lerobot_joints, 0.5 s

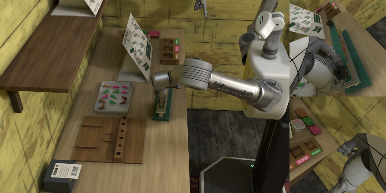R joints 72 134 -58 111 -93 86 -115, 347 -610 331, 0 0 -100, 42 -91 0, 104, tips 9 -10 133, 25 112 135, 7 113 135, -11 113 131. L joints 116 53 -117 124 114 -16 -11, 530 32 123, 0 1 -100, -12 99 1, 32, tips 14 -26 135, 26 -73 136, 7 -74 135, -11 -43 71. Torso joints 640. Base. Camera 447 1370 1189, 10 -78 -61, -99 -12 0
{"right_j1.pos": 71.8, "right_j2.pos": 133.7, "right_j3.pos": -57.7, "right_j4.pos": 111.3, "right_j5.pos": -92.8, "right_j6.pos": 85.9, "right_j7.pos": -115.1, "right_grip.pos": 100, "right_thumb_x.pos": 8.8, "right_thumb_y.pos": -9.9, "right_thumb_z.pos": 133.1, "right_index_x.pos": 24.9, "right_index_y.pos": 112.2, "right_index_z.pos": 134.9, "right_middle_x.pos": 6.5, "right_middle_y.pos": 112.7, "right_middle_z.pos": 135.3, "right_ring_x.pos": -11.4, "right_ring_y.pos": 113.1, "right_ring_z.pos": 131.3, "left_j1.pos": 116.5, "left_j2.pos": 52.9, "left_j3.pos": -116.8, "left_j4.pos": 123.9, "left_j5.pos": 114.2, "left_j6.pos": -16.4, "left_j7.pos": -11.1, "left_grip.pos": 31, "left_thumb_x.pos": 14.4, "left_thumb_y.pos": -25.6, "left_thumb_z.pos": 134.5, "left_index_x.pos": 26.0, "left_index_y.pos": -73.3, "left_index_z.pos": 135.8, "left_middle_x.pos": 6.7, "left_middle_y.pos": -74.3, "left_middle_z.pos": 135.5, "left_ring_x.pos": -11.1, "left_ring_y.pos": -43.4, "left_ring_z.pos": 71.0, "t1.pos": 639.9, "forward.pos": 0.0, "left.pos": 0.0, "turn_left.pos": 0.0}

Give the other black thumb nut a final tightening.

{"right_j1.pos": 71.8, "right_j2.pos": 133.7, "right_j3.pos": -57.6, "right_j4.pos": 111.3, "right_j5.pos": -92.8, "right_j6.pos": 85.9, "right_j7.pos": -115.1, "right_grip.pos": 100, "right_thumb_x.pos": 8.8, "right_thumb_y.pos": -9.9, "right_thumb_z.pos": 133.1, "right_index_x.pos": 24.9, "right_index_y.pos": 112.2, "right_index_z.pos": 134.9, "right_middle_x.pos": 6.5, "right_middle_y.pos": 112.7, "right_middle_z.pos": 135.4, "right_ring_x.pos": -11.4, "right_ring_y.pos": 113.0, "right_ring_z.pos": 131.4, "left_j1.pos": 113.0, "left_j2.pos": 53.9, "left_j3.pos": -112.6, "left_j4.pos": 122.9, "left_j5.pos": 115.6, "left_j6.pos": -20.0, "left_j7.pos": -15.7, "left_grip.pos": 11, "left_thumb_x.pos": 15.7, "left_thumb_y.pos": -40.4, "left_thumb_z.pos": 131.8, "left_index_x.pos": 24.5, "left_index_y.pos": -61.9, "left_index_z.pos": 134.5, "left_middle_x.pos": 6.7, "left_middle_y.pos": -65.7, "left_middle_z.pos": 134.6, "left_ring_x.pos": -11.0, "left_ring_y.pos": -43.4, "left_ring_z.pos": 70.8, "t1.pos": 639.9, "forward.pos": 0.1, "left.pos": 0.0, "turn_left.pos": 0.0}
